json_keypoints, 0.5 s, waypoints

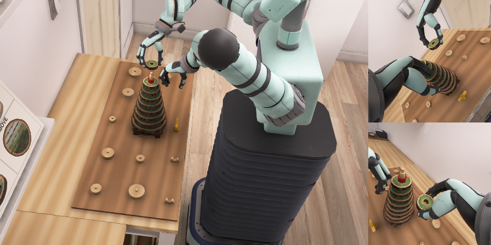R 466 -63 241, -16 37 -92, 92 39 0, 41, tips 13 11 105, 20 65 106, 6 65 106. L 376 31 240, -5 -6 -100, -97 24 3, 34, tips 13 -16 105, 18 -62 106, 3 -62 105. Base. Camera 347 1019 1083, -2 -69 -72, -99 -8 10
{"right": {"points": [484.9, -107.4, 351.2, 438.2, -74.6, 241.4, 494.2, -51.1, 241.4], "thumb": [12.7, 11.2, 104.8], "index": [19.7, 64.6, 105.8], "middle": [5.6, 64.5, 105.7]}, "left": {"points": [381.6, 37.4, 360.0, 349.9, 37.1, 241.2, 401.9, 24.0, 239.5], "thumb": [12.6, -15.9, 105.0], "index": [17.6, -62.2, 105.7], "middle": [3.2, -62.2, 105.3]}, "base": [0.0, 0.0, 0.000]}

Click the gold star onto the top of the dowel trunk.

{"right": {"points": [490.6, -62.5, 399.8, 445.9, -28.3, 290.0, 498.8, -6.1, 290.4], "thumb": [12.7, 13.6, 104.8], "index": [19.3, 63.3, 105.7], "middle": [5.6, 62.9, 105.4]}, "left": {"points": [353.7, 20.0, 249.7, 327.4, 31.9, 130.1, 381.3, 26.3, 130.0], "thumb": [12.7, -15.4, 105.0]}, "base": [0.0, 0.1, 0.000]}
